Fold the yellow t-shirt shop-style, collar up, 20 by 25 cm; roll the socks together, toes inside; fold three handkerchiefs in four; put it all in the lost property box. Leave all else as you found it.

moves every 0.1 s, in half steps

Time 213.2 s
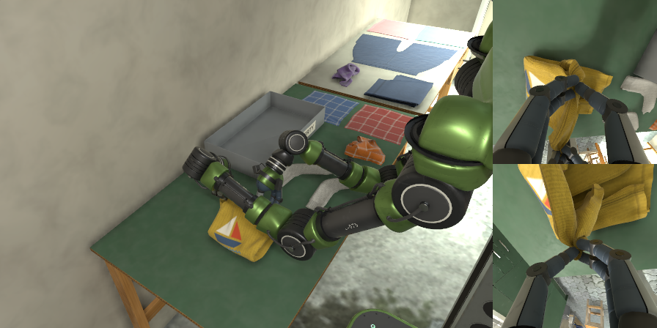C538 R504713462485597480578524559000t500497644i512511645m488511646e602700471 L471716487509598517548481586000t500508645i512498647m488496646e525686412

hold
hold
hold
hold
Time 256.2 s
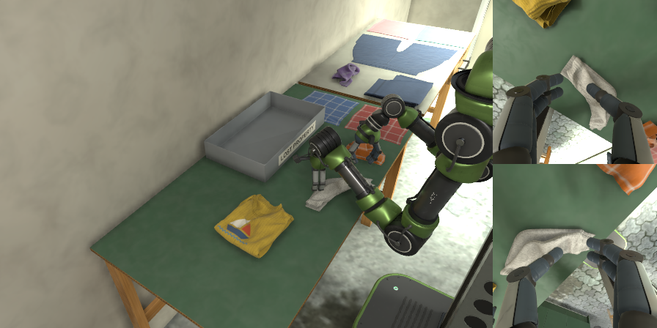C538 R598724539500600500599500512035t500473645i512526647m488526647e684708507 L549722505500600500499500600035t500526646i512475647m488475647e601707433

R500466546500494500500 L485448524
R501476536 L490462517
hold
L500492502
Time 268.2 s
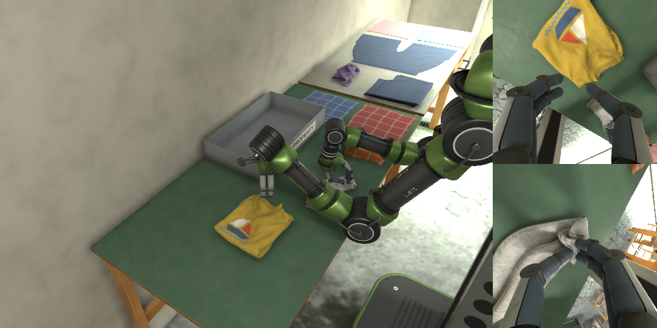C538 R581742529551586503586449506009t500485646i512511647m488511647e651705514 L505702477500600500499500600035t500526646i512475647m488475647e571698436

R490498499496500547500t500475500i500525499m500525500
R492500499496500547500i500517499m500517499
R492500499496500549500t500491499
R492502499496500549500
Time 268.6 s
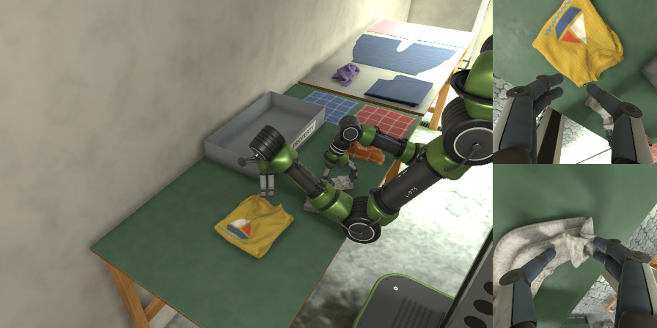C538 R579742529527596502596473506058t500461646i512536647m488536647e662707513 L505702477500600500499500600035t500526646i512475647m488475647e571697436

R492500499496500549500
R492500499496500547500t500501500
R492500499496500547500
R494500499498500545500t500502501
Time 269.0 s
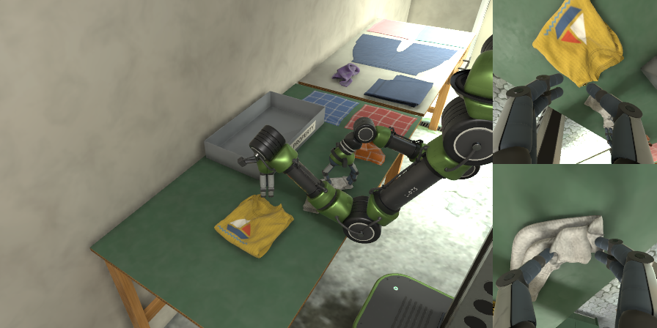C538 R577743529504600500600496507062t500459645i512538647m488538646e675709511 L505702477500600500499500600035t500526646i512475647m488475647e571697436

R494500499497500537500
R494500501499500526500t500501500
R496498501498500518500t500501500
R496496501500500514500
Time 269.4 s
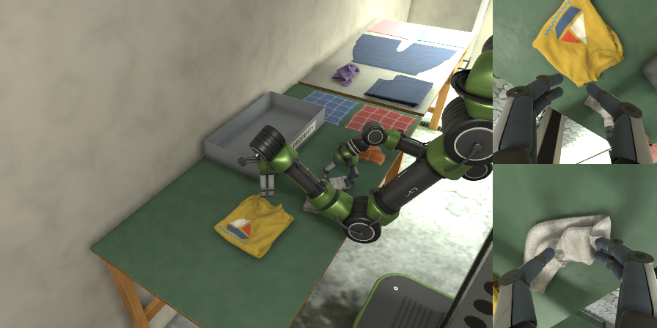C538 R575743529483599499598517507060t500461645i512538647m488538646e683708509 L505702477500600500499500600035t500526646i512475647m488475647e571697436

R502486498498500514500
R506472499498500516500
R514452500498500516500
R520438501498500516500
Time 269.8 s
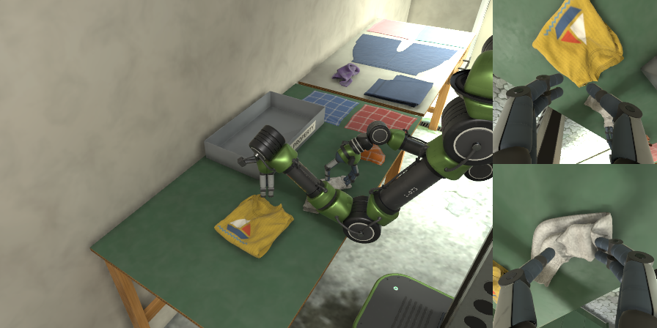C538 R575739528475597498597525507060t500461646i512538647m488538646e687708507 L505702477500600500499500600035t500526646i512475647m488475647e571697436

R524438501500500516500
R526448501500500516500
R533466502500500514500
R539482503498500512500
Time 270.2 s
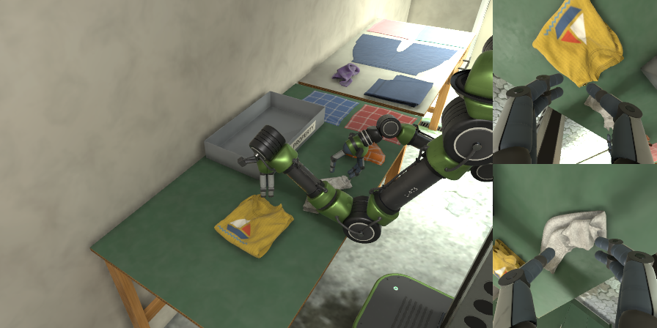C538 R578730529466594498594534506060t500461646i512538647m488538646e693707505 L505702477500600500499500600035t500526646i512475647m488475647e571697436

R549494504500500512500
R559500504499500510500
R569502503499500510500
R571502505499500510500
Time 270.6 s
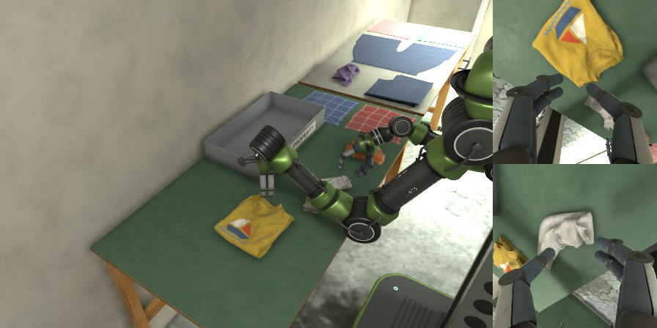C538 R587730529461592497592539506060t500461646i512538647m488538646e703705500 L505702477500600500499500600035t500526646i512475647m488475647e571697436

R553502503
R531500502
hold
hold
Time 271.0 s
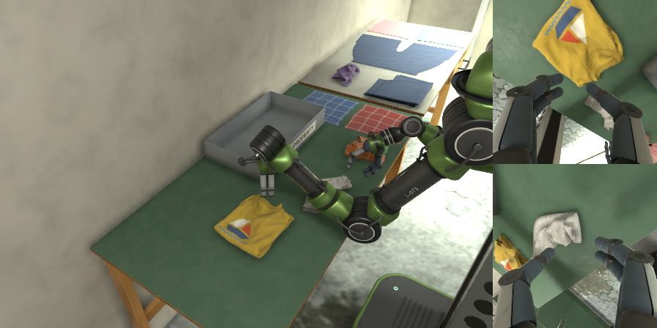C538 R593730530458591497590542506060t500461646i512538647m488538646e709702494 L505702477500600500499500600035t500526646i512475647m488475647e571697436

hold
hold
R488500502501498494500t500492500i500509500m500508500
R474502503501496490500t500483500i500517500m500517500
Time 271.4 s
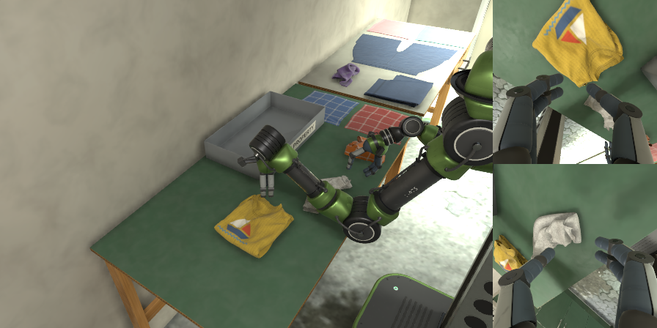C538 R593730530458591497591542507062t500460646i512539647m488539646e708702495 L505702477500600500499500600035t500526646i512475647m488475647e571697436

R462502505502494484500t500481500i500519500m500519500
R460504505502492484500
R462506503504492481500
R466508502504492481500
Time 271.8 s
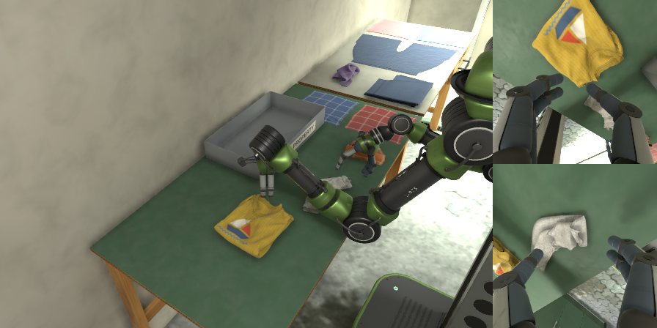C538 R587731531467594497594533510098t500442646i512557647m488557647e699706501 L505702477500600500499500600035t500526646i512475647m488475647e571697436

R470510502504492481500
R472510504502492484500
R474512501502492484500
R476514501502492484500
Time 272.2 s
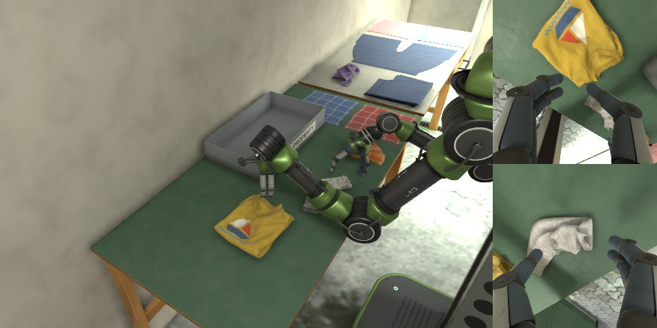C538 R582733531477597497596524515099t500441646i512558647m488558646e689708506 L505702477500600500499500600035t500526646i512475647m488475647e571697436

R480516501504492481500
R484516500502492482500
R488518498502494486500
R492522499
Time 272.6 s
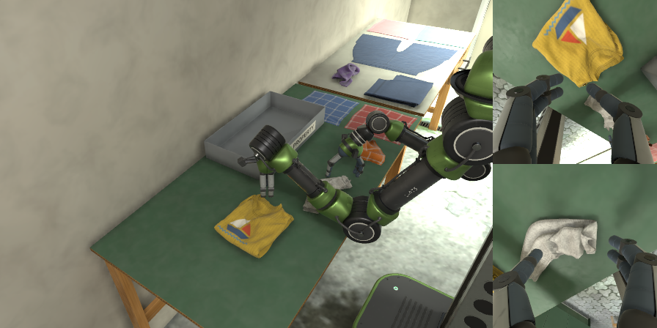C538 R579736531487599497597514520099t500441646i512558647m488558646e681709509 L505702477500600500499500600035t500526646i512475647m488475647e571697436

R494528499
R496532499500500498500
R496536499500500498500
R498538498502500498500
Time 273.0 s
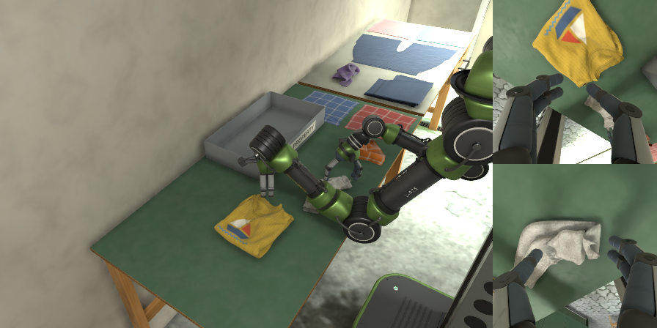C538 R578741531489599497597511520099t500441646i512558647m488558646e681709509 L505702477500600500499500600035t500526646i512475647m488475647e571697436

R498528498
hold
R502504500500500500500
hold
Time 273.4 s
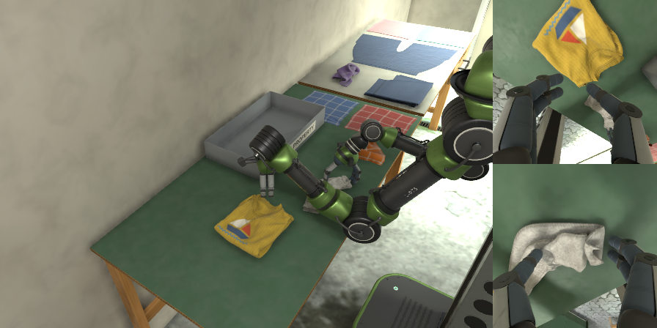C538 R577744531490599498597511520099t500441646i512558647m488558646e681709509 L505702477500600500499500600035t500526646i512475647m488475647e571697436

hold
hold
R504498499t500508500i500492500m500491500
R506498499t500512500i500488500m500488500
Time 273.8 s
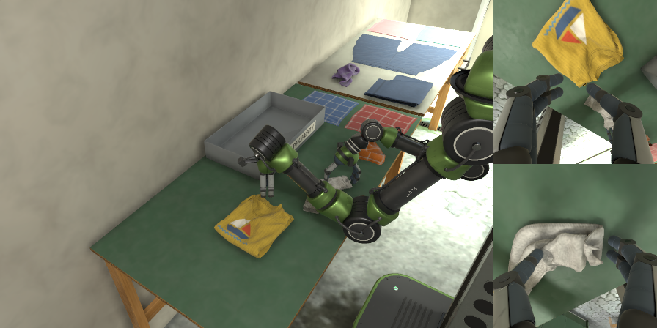C538 R578744531490599498597510520093t500444646i512554647m488554646e681709509 L505702477500600500499500600035t500526646i512475647m488475647e571697436

R508500501500500502500i500488500m500488500
R508500501t500511500i500488500m500488500
R510500501t500511500i500488500m500488500
R510498501498500502500t500512500i500488500m500488500
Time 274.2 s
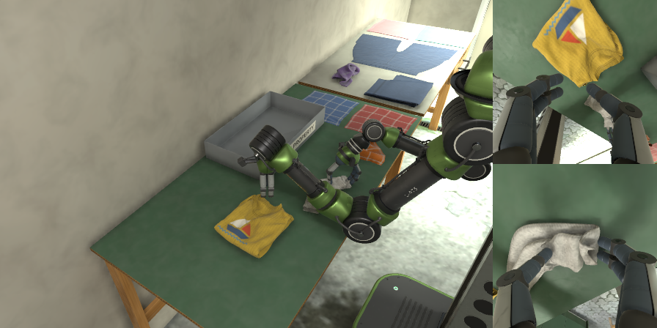C538 R579745531489599498597511520064t500458646i512540647m488539646e682709508 L505702477500600500499500600035t500526646i512475647m488475647e571697436

R510498501t500512500i500488500m500488500
R510498503t500512500i500488500m500488500
R510500503500500502500t500512500i500488500m500488500
R510500503t500503499i500497499m500498499
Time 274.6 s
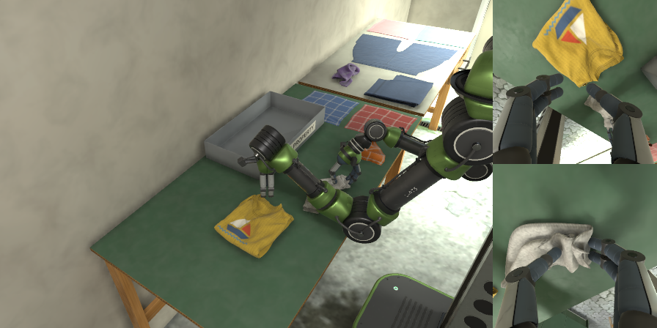C538 R580745531488599497597512520037t500472646i512526647m488526647e684708508 L505702477500600500499500600035t500526646i512475647m488475647e571697436

R508500501501500504500t500507498i500495499m500495499
R508498501t500501500i500499500m500499500
Rt500506499i500496500m500496500
R502500500t500508498i500494499m500494499
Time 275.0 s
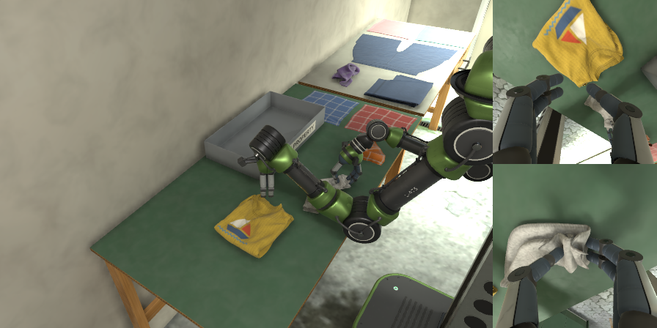C538 R581744532487599497597514520030t500476645i512524646m488524646e685708507 L505702477500600500499500600035t500526646i512475647m488475647e571697436

R498502498500500498500t500500501i500499500m500500501
R496502499t500503500i500497500m500497500
R496500499t500497502i500501501m500501501
R496500499500500498500
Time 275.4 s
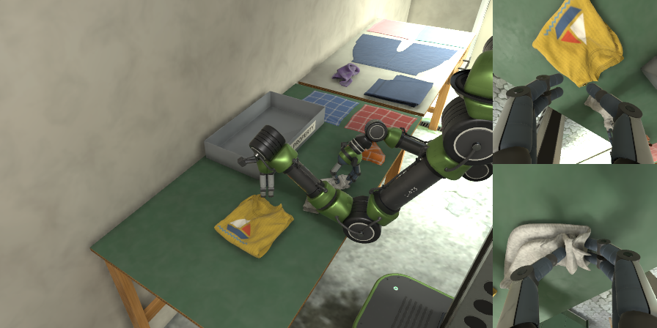C538 R580745532488599497597513520026t500478645i512522646m488522646e684708508 L505702477500600500499500600035t500526646i512475647m488475647e571697436

R496500499501500496500
R496500499
R496500499501500496500t500499500
R496500499501500496500
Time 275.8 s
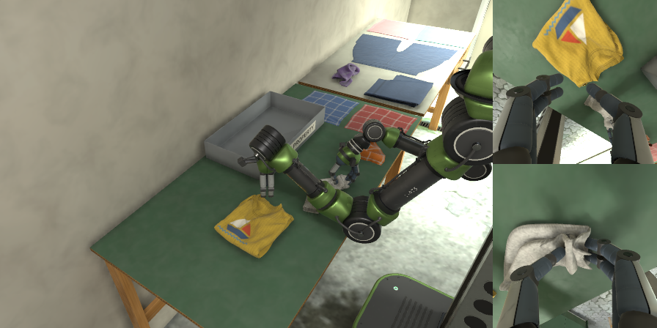C538 R579745531490599498597510520028t500477646i512522647m488522647e683709508 L505702477500600500499500600035t500526646i512475647m488475647e571697436

R494498497501500496500
R494498497501500494500
R494496499501500494500
R496498499501500494500
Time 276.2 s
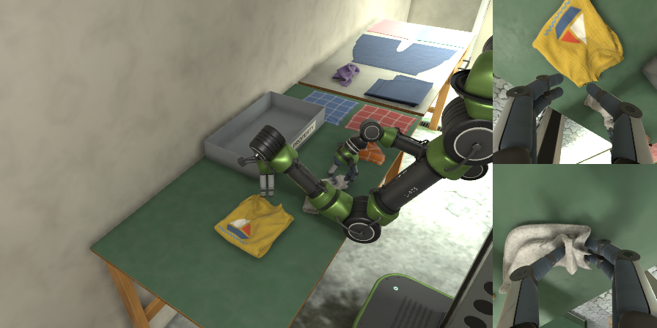C538 R578745531493600499598507520028t500477646i512522647m488522647e680709509 L505702477500600500499500600035t500526646i512475647m488475647e571697436

R498498498
hold
hold
hold
R502496500t500494500i500506500m500506500
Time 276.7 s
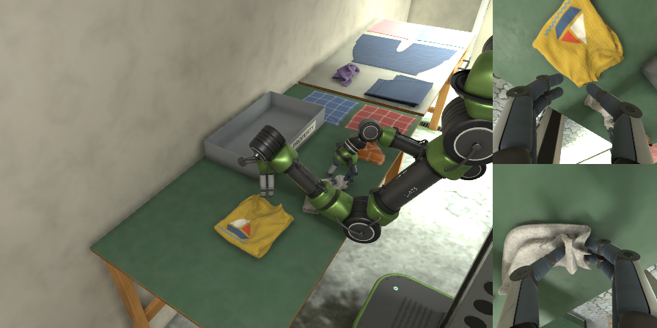C538 R578745531495600499598506520029t500476646i512522647m488522647e679709510 L505702477500600500499500600035t500526646i512475647m488475647e571697436

hold
R502492500
R502488500
R502476500
